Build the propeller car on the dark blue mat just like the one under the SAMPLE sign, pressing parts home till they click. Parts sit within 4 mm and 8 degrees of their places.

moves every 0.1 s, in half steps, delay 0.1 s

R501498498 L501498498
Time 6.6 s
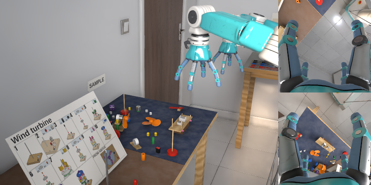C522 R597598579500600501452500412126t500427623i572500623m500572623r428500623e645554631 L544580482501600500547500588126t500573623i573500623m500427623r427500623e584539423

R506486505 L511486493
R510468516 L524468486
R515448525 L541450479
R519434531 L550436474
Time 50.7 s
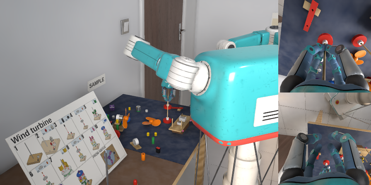C522 R597629587500600500410500456022t500482623i518500623m500518623r482500623e664567612 L533651605497600501573503431000t500506623i505500623m500495623r494500622e492567554

L500498497
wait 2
L499514504501500498500
L499528507503500497500
L499530504503500497500
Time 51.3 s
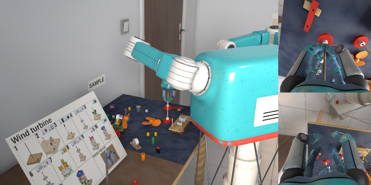C522 R597629587500600500410500456022t500482623i518500623m500518623r482500623e664567612 L532653606498600501573502432000t500506623i505500623m500495623r494500622e492568554

L500520500
L501510498
hold
hold
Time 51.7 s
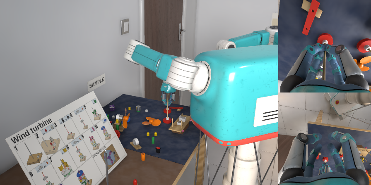C522 R597629587500600500410500456022t500482623i518500623m500518623r482500623e664567612 L532657607499600502573502432000t500506623i505500623m500495623r494500622e492572555

hold
R477504487502492501500t500491500i508500500m500509500r492500500 Lt500492495i488500492m500513492r512500493
R453512475502482504500t500483500i517500500m500517500r483500500 L501496498502502501500t500501500i499500500m500501500r501500500
R433518465503474505500t500481500i520500500m500520500r480500500 L498496499t500501500i501500500m500499500r499500500
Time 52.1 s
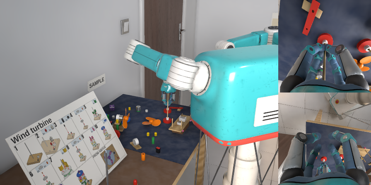C522 R594630586499600500412499453031t500478623i521500623m500521623r479500623e662568612 L532657607499600502573502432000t500506623i506500623m500494623r493500623e492572555

R422520459505470507500 L498496499500500500500t500502500i502500500m500497500r497500500
R417522456506468508500 Lt500503499i503500499m500497499r497500499
R416522454506466508500 L501492498t500508499i509500499m500491499r492500499
R416522454508466506500t500499500 L503472497t500509500i510500500m500490500r491500500
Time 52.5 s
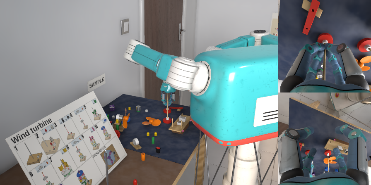C522 R577635577494600503425497434063t500462623i538500623m500538623r462500623e645572610 L532657607499600502573502431005t500510623i508500623m500491623r490500622e492572555

R416522457508468506500 L501450498
R416522457508468506500 L501438498r496500501
R421522458508470506500e424508461 L501432498
R434518464506474505500 L500430497
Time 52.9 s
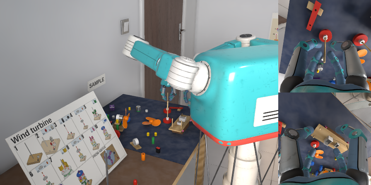C522 R558640568489599506443499418065t500461623i539500623m500539623r461500623e626576604 L532647607499600502573503431022t500518623i517500623m500482623r482500623e491567554

R452512474505480504500 L498430493
R476506485 L487438474e478454474
R492500494 L472450452
L459462433498498499500
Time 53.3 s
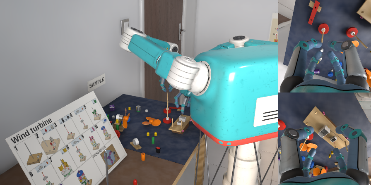C522 R549643564486599508453500412065t500461623i539500623m500539623r461500623e616577598 L530633603499600503572503431023t500518623i518500623m500482623r482500623e488558550

L451474421
L446484417
L448492416
L449496414
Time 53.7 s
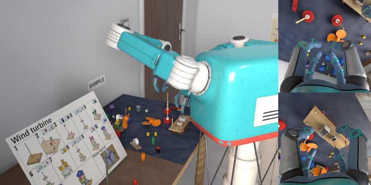C522 R549643564486599507453500412065t500461623i539500623m500539623r461500623e616577598 L519629587499600502573502432023t500518623i518500623m500482623r482500623e475552537

L448498416497500500500
L448498416e456490415
L448500416498502499500e463494413
L449500417498500499500e465498407
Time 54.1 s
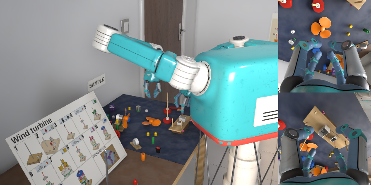C522 R549643564486599507453500412065t500461623i539500623m500539623r461500623e616577598 L508629569499600501573501432023t500518623i518500623m500482623r482500623e464550519

L449504420e472502408
L459504433497500500500
L471500450
L483498473
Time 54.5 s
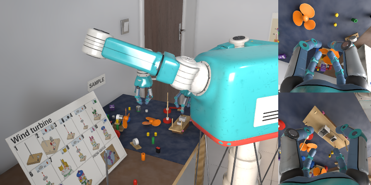C522 R549643564486599507453500412065t500461623i539500623m500539623r461500623e616577598 L498630553500600500573500431023t500518623i518500623m500482623r482500623e458550500

L495498491
hold
hold
hold
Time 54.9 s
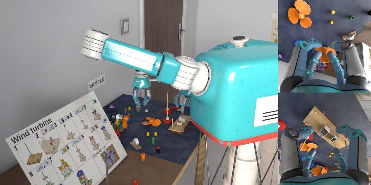C522 R549643564486599507453500412065t500461623i539500623m500539623r461500623e616577598 L497630551500600500573500431023t500518623i518500623m500482623r482500623e458550496

hold
R496514502t500505500i495500500m500495500r505500500
R492532504
R490540502502498501500t500505500i495500500m500495500r505500500
R490538502t500505500i494500500m500495500r505500500
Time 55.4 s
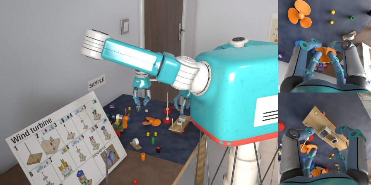C522 R548647564486599507453500412058t500464623i536500624m500536623r464500623e616579597 L497630551500600500573500431023t500518623i518500623m500482623r482500623e458550496

R493538502t500505500i494500500m500495500r505500500
R495532503t500505500i494500500m500495500r505500500
R499518502t500505500i494500500m500495500r505500500
Rt500505500i494500500m500495500r505500500
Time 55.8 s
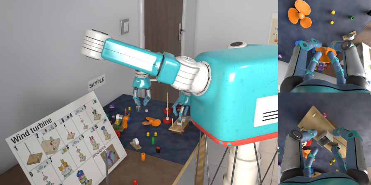C522 R547655565486599508454501411047t500470623i530500624m500531623r469500623e615584596 L497630551500600500573500431023t500518623i518500623m500482623r482500623e458550496

R500498497t500505500i494500500m500495500r505500500
Rt500505500i494500500m500495500r505500500
Rt500505500i494500500m500495500r505500500
Rt500505500i494500500m500495500r505500500
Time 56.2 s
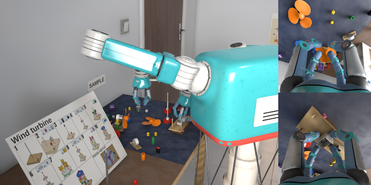C522 R546656565486599508454500411035t500476623i523500624m500525623r475500623e615585596 L497630551500600500573500431023t500518623i518500623m500482623r482500623e458550496

Rt500505500i494500500m500495500r505500500
Rt500505500i494500499m500495500r505500500
Rt500505500i499500499m500494500r500500499
Rt500505500m500494500r500500499
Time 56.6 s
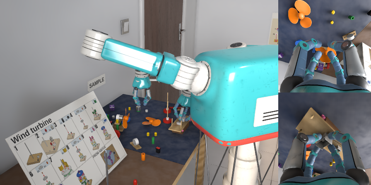C522 R546656565486599508454500411024t500483623i519500624m500520623r478500624e615585596 L497630551500600500573500431023t500518623i518500623m500482623r482500623e458550496

Rt500500499m500494500
R500498500500502500500t500502499i496500499m500498499r503500499
Rt500510495i484500493m500486492r515500494
R501498498t500518490i474500485m500476484r526500487
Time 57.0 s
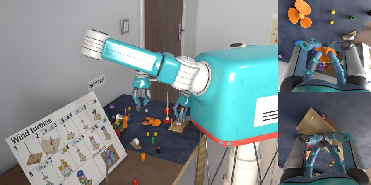C522 R546656565486599508453500412019t500484623i519500624m500516624r477500623e615585596 L497630551500600500573500431023t500518623i518500623m500482623r482500623e458550496

Rt500522486i469500479m500470478r532500481
Rm500471479
Rr530500482
hold
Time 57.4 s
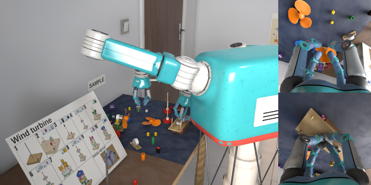C522 R547656565486599508453500412015t500487622i517500623m500514622r480500623e615585596 L497630551500600500573500431023t500518623i518500623m500482623r482500623e458550496

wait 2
R501484498
R501462498
R500446500497504503500
R500446503492514506500
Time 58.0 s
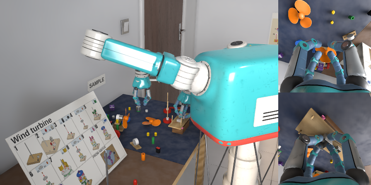C522 R547651565485599508453500412015t500487622i517500623m500514622r480500622e615583596 L497630551500600500573500431023t500518623i518500623m500482623r482500623e458550496

R499456504488522511500
R501466506486528514500
R499474504485530516500
R499478504485530516500
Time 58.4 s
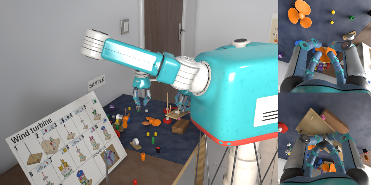C522 R546643566478597502439488422015t500487622i517500623m500514622r480500622e620581600 L497630551500600500573500431023t500518623i518500623m500482623r482500623e458550496

R501478506483530514500
R501478506483530514500
R499478504485530516500
R499478504485530516500e528508513
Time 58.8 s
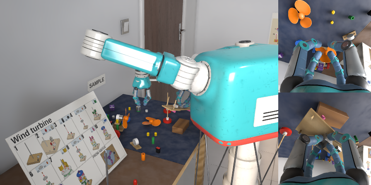C522 R546639568466594497425471440015t500487622i517500623m500514622r480500622e626583603 L497630551500600500573500431023t500518623i518500623m500482623r482500623e458550496

R499478504485530516500
R501478506485530516500
R501480506485530516500
R499480504483530517500
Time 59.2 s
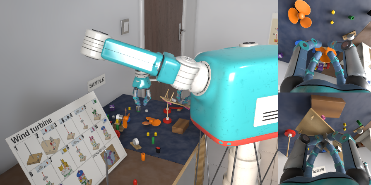C522 R545634569455589495418456462015t500487622i517500623m500514622r480500622e632585606 L497630551500600500573500431023t500518623i518500623m500482623r482500623e458550496

R500480503485530516500
R499478504485530516500
R499478504485530516500
R499478504485530516500
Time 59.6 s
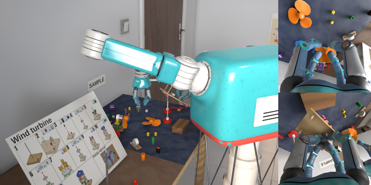C522 R545630570443582497419443487015t500487622i517500623m500514622r480500622e637590607 L497630551500600500573500431023t500518623i518500623m500482623r482500623e458550496

R502480504485530516500
R500480503485530516500
R499480504483530514500
R499480504482530516500i470499480r530499481
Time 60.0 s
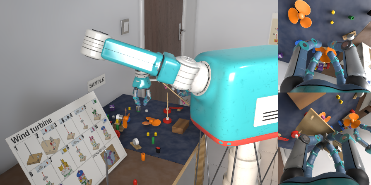C522 R544626571434575501426434512015t500487622i517500623m500514622r480500622e641596607 L497630551500600500573500431023t500518623i518500623m500482623r482500623e458550496

R499482504482530516500
R496484507482528516500
R497488510480526518500
R497490513478524518500
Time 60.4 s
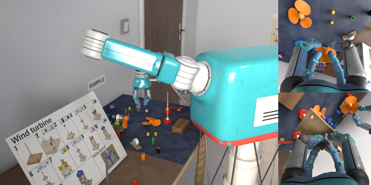C522 R544623573426567506440429537015t500487622i517500623m500514622r480500622e643603605 L497630551500600500573500431023t500518623i518500623m500482623r482500623e458550496

R496494515475522518500
R495496516475520518500
R495498516475520518500
R496498517472520518500
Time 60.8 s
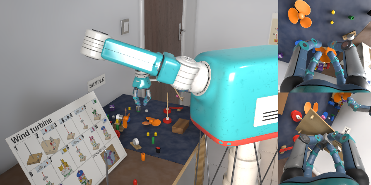C522 R542622577419558508457431558015t500487622i517500623m500514622r480500622e647612602 L497630551500600500573500431023t500518623i518500623m500482623r482500623e458550496

R496498517472518518500
R493498518472516518500
R493498518472516518500i470499480r530499481
R493498518472516518500i470499480r530499481e516536474
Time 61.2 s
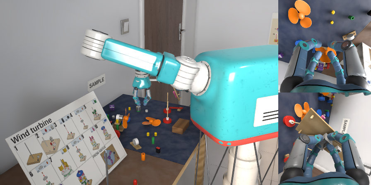C522 R541622581412548508475441577015t500487622i517500623m500514622r480500622e651622597 L497630551500600500573500431023t500518623i518500623m500482623r482500623e458550496

R496498517471514520500i470499480r530499481
R496500517469514519500i470499480r530499481
R495502516469512519500i470499480r530499481
R494504513469512519500i470499480r530499481
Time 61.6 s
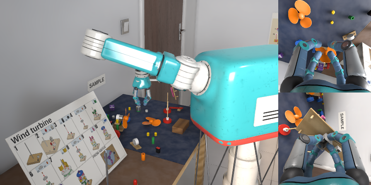C522 R540622585407537508491458590015t500487622i517500623m500514622r480500622e654630590 L497630551500600500573500431023t500518623i518500623m500482623r482500623e458550496

R495508512470510517500i470499480r530499481
R497510510469510519500i470499480r530499481
R497512510469510519500i470498480r530498481
R498514509470508517500i470498480r530498481
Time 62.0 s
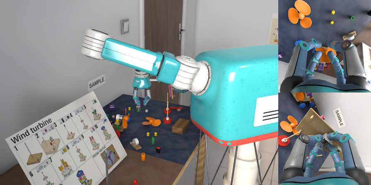C522 R538624588404525508503480598015t500487622i517500623m500514622r480500622e656638582 L497630551500600500573500431023t500518623i518500623m500482623r482500623e458550496

R499512507475506515500i470498481r530498481
R499508504480506512500i470498481r530498481
R499504504488504508500i470498481r530498481
R500502500i470498480r530498481
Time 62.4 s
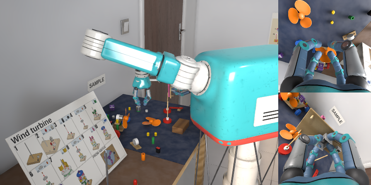C522 R538627589402517509508498600015t500487622i517500623m500514622r480500622e657643575 L497630551500600500573500431023t500518623i518500623m500482623r482500623e458550496

Ri470498480r530498481
Ri470498480r530498481
Ri470498480r530498481
Ri470498480r530498481
R500498497i470498480r530498481
R496506489497498503500i470498480r530498481
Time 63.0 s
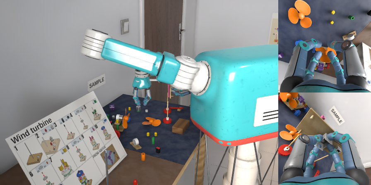C522 R538627589402516509509499600015t500487622i517500623m500514622r480500622e657644574 L497630551500600500573500431023t500518623i518500623m500482623r482500623e458550496

R495516481495498506500i470498480r530498481
R497520485i470498480r530498481
R499516492i470498480r530498481
R500514497i470498480r530498481
